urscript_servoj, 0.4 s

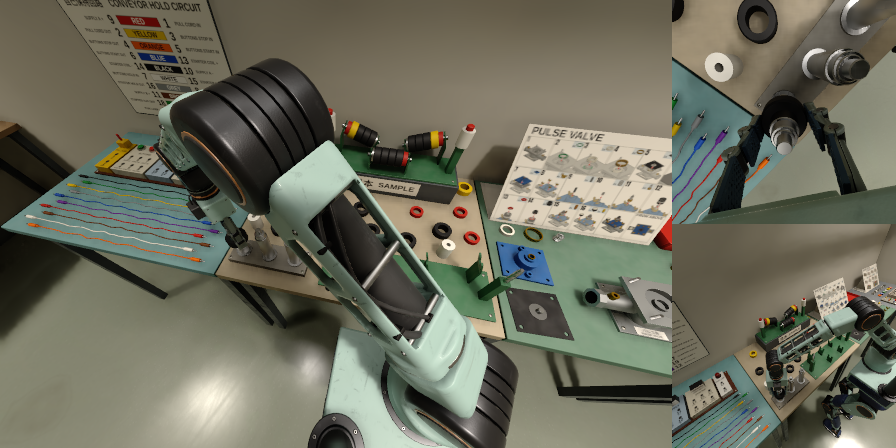R joints -67 42 -6 81 4 57 96, 287 514 107, 0 -1 -100, -58 -81 1, 58. Torso joints 380. Base. Camera -8 151 657, 58 13 -80, 21 -98 0
servoj([-1.1709, 0.7309, -0.0971, 1.4221, 0.0761, 0.9980, 1.6814])
rq_move(147)
set_torso([0.380])
set_base([0.000, 0.000, 0.0000])

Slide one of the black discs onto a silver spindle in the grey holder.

servoj([-1.1664, 0.8068, -0.0909, 1.4491, 0.0827, 0.8922, 1.6764])
rq_move(164)
